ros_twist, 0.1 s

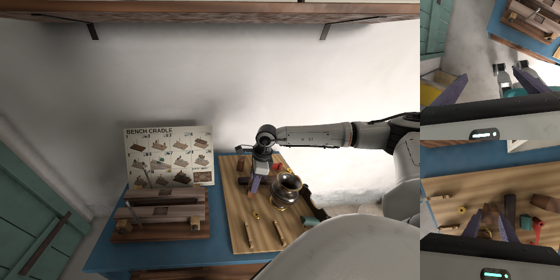R 367 -418 86, 0 0 -100, 71 -70 0, 43. L 300 230 347, 0 0 -100, 0 -100 0, 128. Base. Head -33 35. Camera 144 -48 601, 68 -45 -58, -54 -84 0

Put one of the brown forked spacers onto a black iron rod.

right_twist: {linear: {x: 0.030, y: 0.099, z: 0.157}, angular: {x: 0.00, y: 0.00, z: -0.61}}
right_gripper: {position: 0.033}
left_twist: {linear: {x: 0.000, y: 0.000, z: 0.000}, angular: {x: 0.00, y: 0.00, z: 0.00}}
left_gripper: {position: 0.128}
cmd_vel: {linear: {x: 0.000, y: 0.000}, angular: {z: 0.00}}
head: {pan: 0.00, tilt: 0.00}
